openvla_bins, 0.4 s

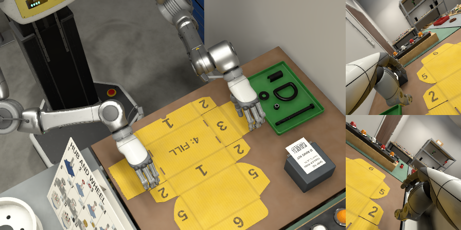R -77 188 1661, 21 73 66, 48 51 -71, 59, tips 12 13 134, 25 89 136, 6 89 135, -11 90 131. L 241 16 1751, 21 72 66, -47 -51 72, 59, tips 12 -13 134, 25 -89 136, 6 -89 135, -11 -90 131. Base. Camera 1646, -5 -53 -85

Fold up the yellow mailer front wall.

135 178 167 128 128 128 146 128 128 128 128 128 128 128 128 128 128 128 128 150 171 171 128 128 128 146 128 128 128 128 128 128 128 128 128 128 128 128 128 128 128
